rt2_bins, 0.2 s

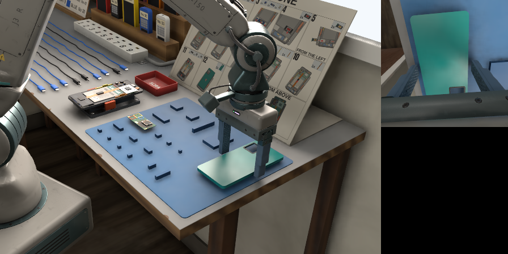R 336 -367 21, 0 -1 -100, 31 95 -1, 86. Camera -329 -668 509, 73 46 -50, 55 -84 3

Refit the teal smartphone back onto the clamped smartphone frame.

0 128 128 128 130 126 128 77
